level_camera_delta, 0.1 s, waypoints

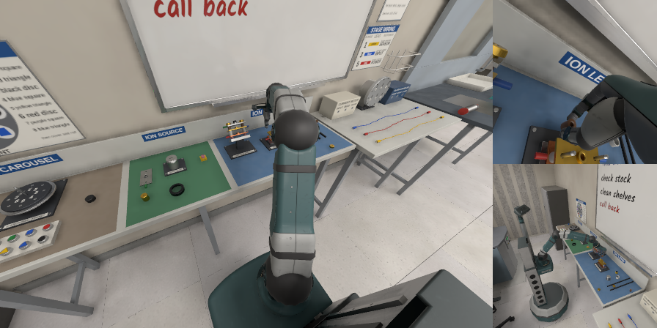R 106 456 780, 2 100 1, 1 -1 100, 2, tips 15 35 124, 16 60 125, 6 44 64. Base. Head -27 44. Camera 566, 0 69 72, 100 0 0

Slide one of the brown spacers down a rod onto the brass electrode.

R526485479500504500498t501510497i501490497m500501498 B500500500
